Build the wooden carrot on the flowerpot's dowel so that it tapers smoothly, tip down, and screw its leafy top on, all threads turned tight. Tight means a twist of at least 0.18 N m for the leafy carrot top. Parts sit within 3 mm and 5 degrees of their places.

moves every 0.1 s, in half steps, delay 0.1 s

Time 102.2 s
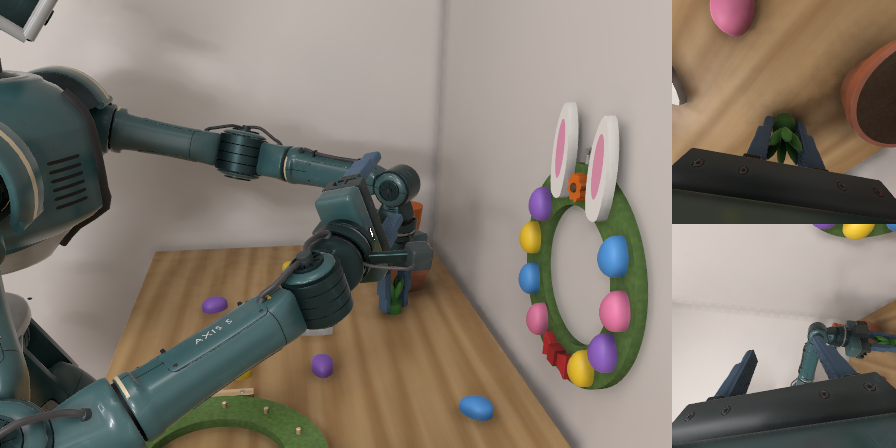C519 R512553446535478591533594510078e431585357 L522624503500600500580500560030e454564535

R501512515494498494500 L500480500
R504524532489498488500 L499460503500496500500
R506538553480498479500 L500438504500490500500
R508550570474498473500 L500420509500470500500
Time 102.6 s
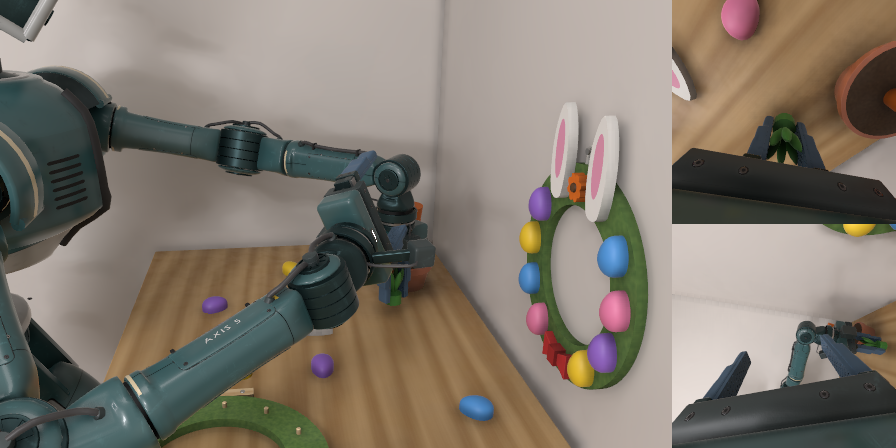C519 R513557451533481592540592505102e433586359 L522618503500600500579500562030e454562536

R511560578469496469500 L497414520501442502500
R511564583467496468500 L497414529501420502500
R511564583467496468500 L497416533500410500500e499458528
R511564583469496467500 L497420536500404500500e498460526
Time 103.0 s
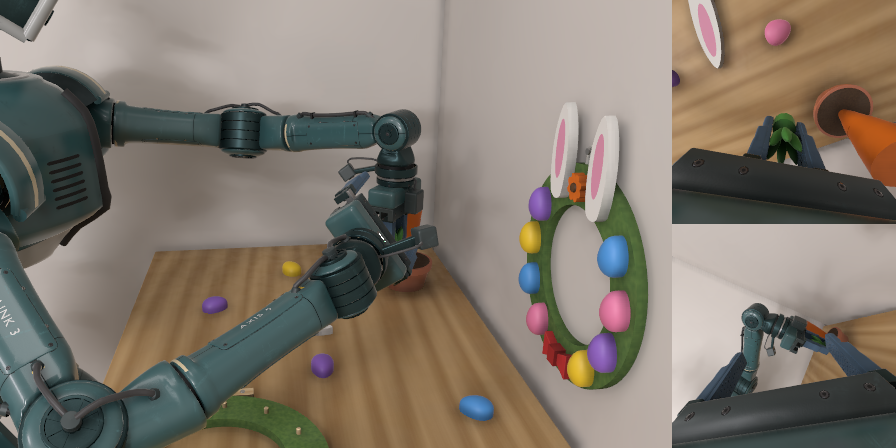C519 R515569468527496596560579487110e441588368 L521600508500600500543500590030e455555540

R512562582469498467500 L497426536498404501500
R511562580467498468500 L497436536498404501500
R511564580467496468500 L496444539501402502500
R514564581467496468500 L496456539501402502500
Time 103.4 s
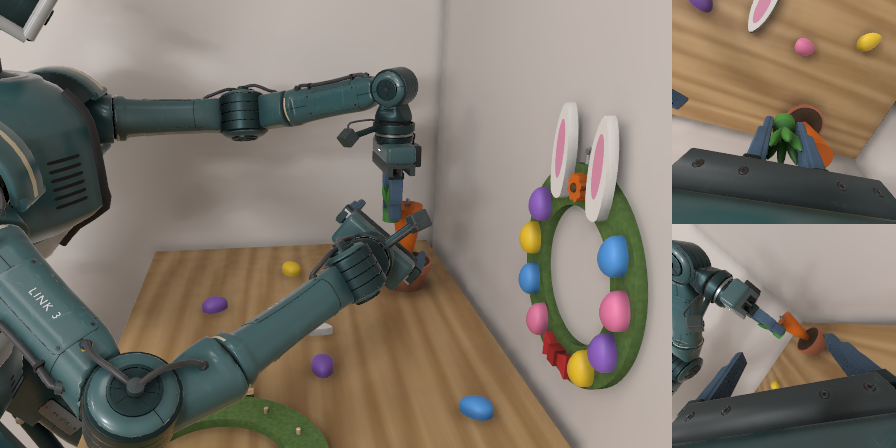C519 R517583486526512596577557472110e450587378 L521585516500600500473500596030e454548545

R514562581469498467500 L498466538500404500500
R514562581469498467500 L497476540500402500500e494490522
R513562579467496468500 L495484541501404502500e492490523
R513558575468496470500 L497490540501406502500
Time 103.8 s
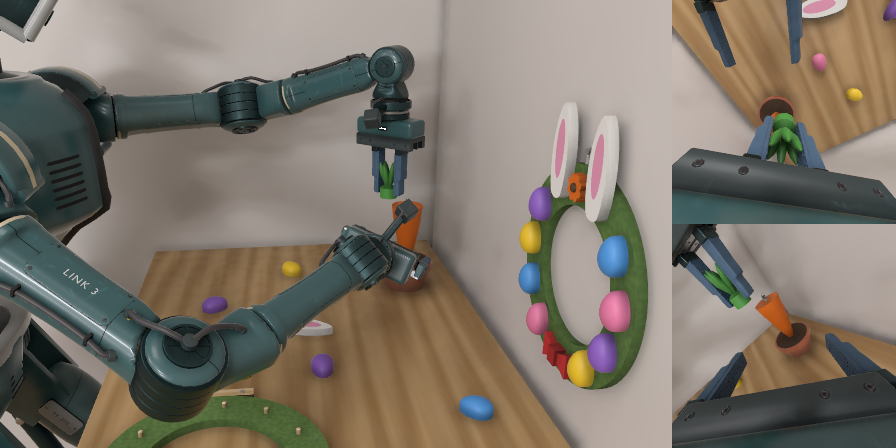C519 R520598506529530591590524464110e459584396 L520578526500600500412500547030e453544551

R513554570471498472500 L499492539500408500500
R511546558478498476500 L497496533500422500500
R508530539484498483500 L497496524500446500500
R505514518491500491500 L498498513502470499500
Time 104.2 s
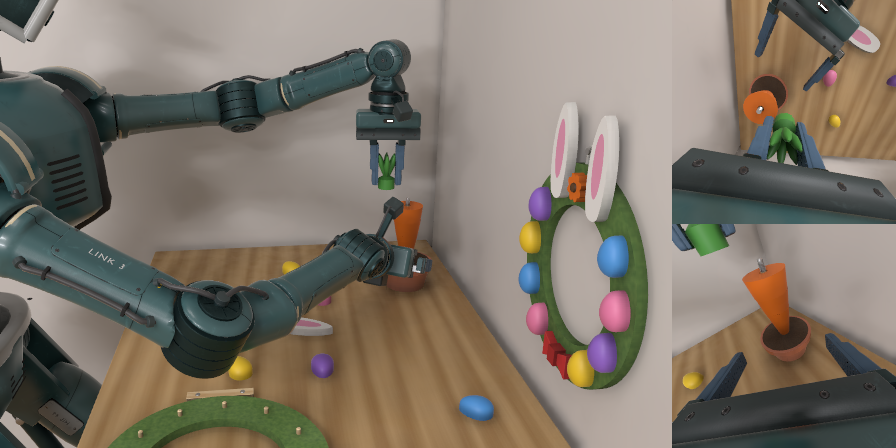C519 R522607518533539586593503464110e462582407 L519576532500600500400500497030e452545553

R503506505 L500498504502488499500
hold
hold
hold
R501502506
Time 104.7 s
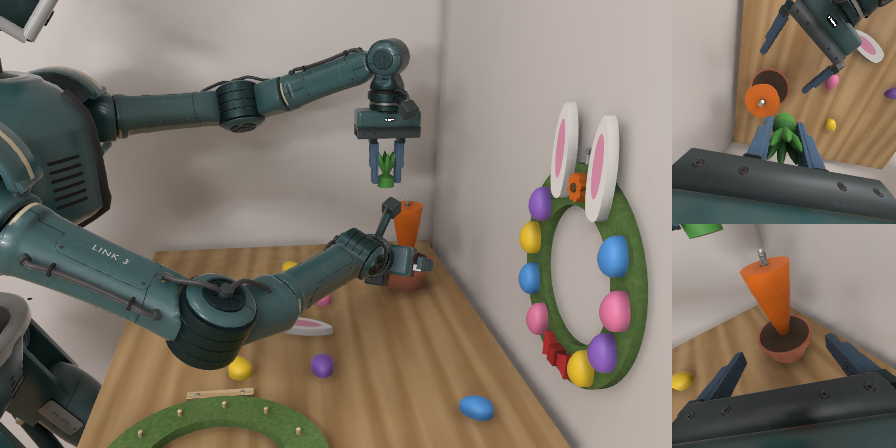C519 R523609519534540585593500463110e463581410 L519576533500600500401500488030e451545554

R504506516
R510512531
R515518540
R515520540
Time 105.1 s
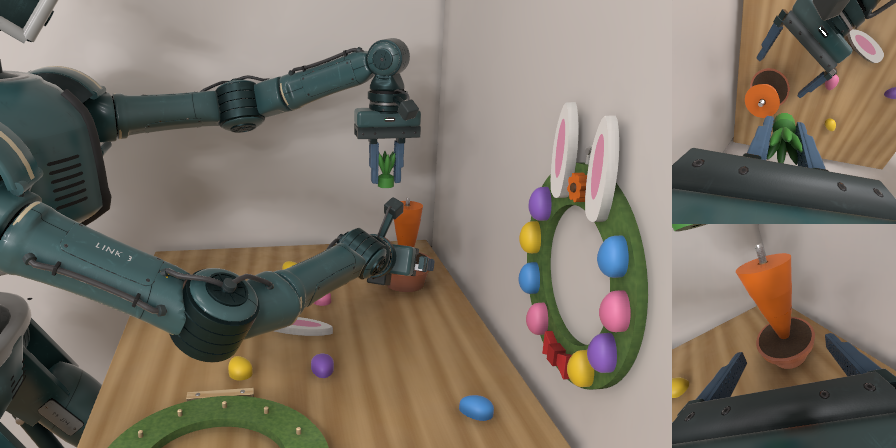C519 R524610524534540585593500463110e463581414 L519576533500600500401500488030e451545554

R515522535
R514520534
R512518530
R509514520
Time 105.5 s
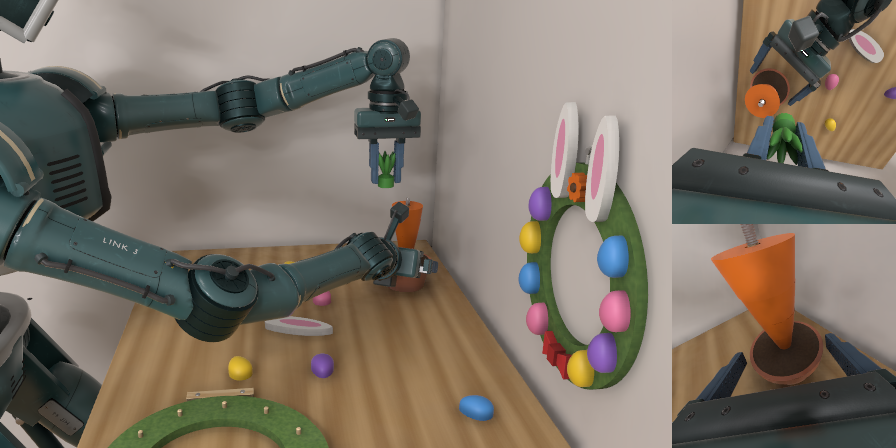C519 R527615532534540585593500463110e461582427 L519576533500600500401500488030e451545554

R505510513
hold
hold
hold
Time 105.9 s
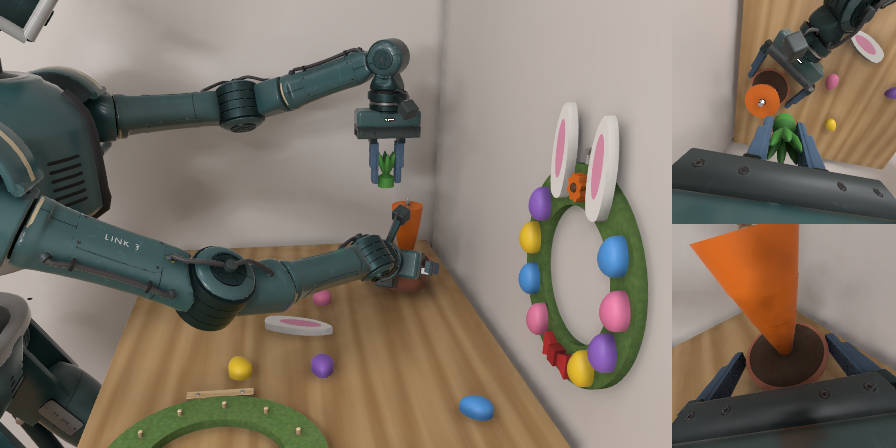C519 R528616534534540585593500463110e459582433 L519576533500600500401500488030e451545554

R500500500500500500495
R500500500
R500500500501500502495
hold
R498500501500500500495
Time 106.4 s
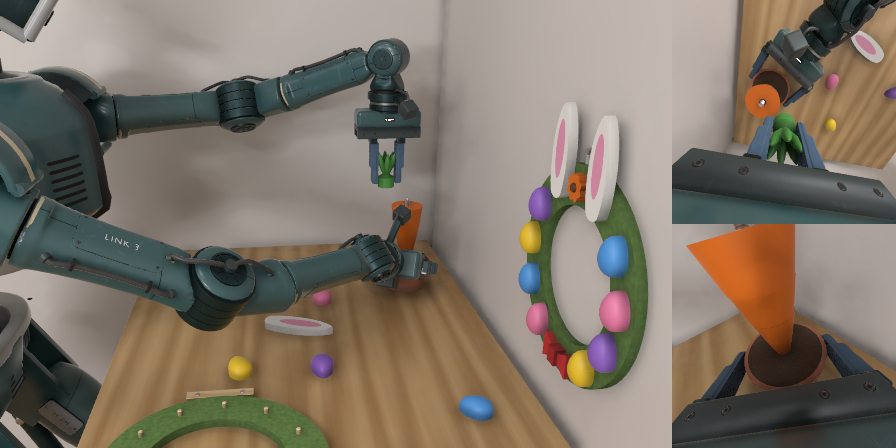C519 R529616534534540585593500463100e459582433 L519576533500600500401500488030e451545554

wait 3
R498500501500500500495
hold
hold
R494500501
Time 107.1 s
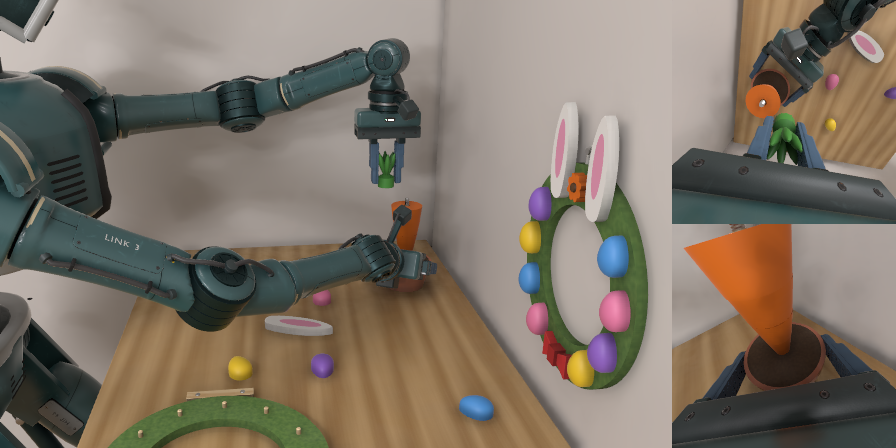C519 R529616534534540585593500463098e459582433 L519576533500600500401500488030e451545554

R491500500
R483500498
R478500496
R474498494
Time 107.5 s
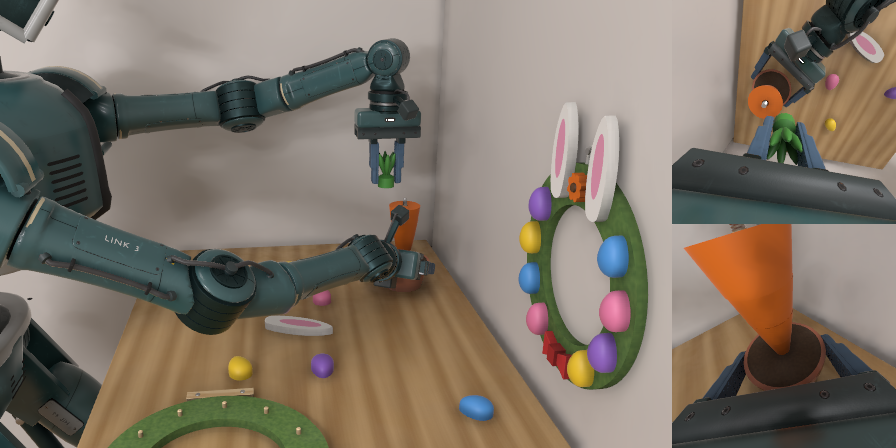C519 R527616534534540585593500462098e460583431 L519576533500600500401500488030e451545554

R473498492
R473498492
R476498493
R481498494
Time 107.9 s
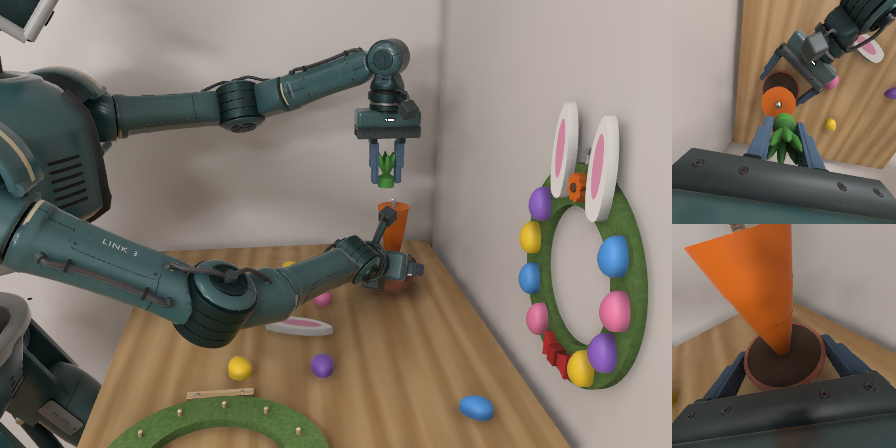C519 R522616532534540585593501463098e461583424 L519576533500600500401500488030e451545554

R487498498e507494487
hold
hold
R497498499
